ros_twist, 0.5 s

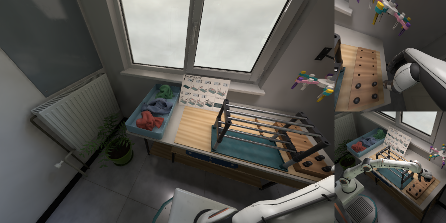R 578 -602 264, -1 1 -100, 85 -53 -1, 35, tips 21 38 177, 33 94 178, 9 94 178, -14 57 94, -31 55 84. Base. Camera 21 178 731, 70 22 -68, 29 -96 0

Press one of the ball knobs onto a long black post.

twist: {linear: {x: -0.002, y: -0.011, z: -0.158}, angular: {x: 0.00, y: 0.00, z: -0.02}}
gripper: {position: 0.035}
thumb: {thumb_x: 0.000, thumb_y: 0.000, thumb_z: 0.000}
index: {index_x: 0.000, index_y: 0.000, index_z: 0.000}
middle: {middle_x: 0.000, middle_y: 0.000, middle_z: 0.000}
ring: {ring_x: 0.000, ring_y: 0.000, ring_z: 0.000}
little: {little_x: 0.000, little_y: 0.000, little_z: 0.000}
cmd_vel: {linear: {x: 0.000, y: 0.000}, angular: {z: 0.000}}
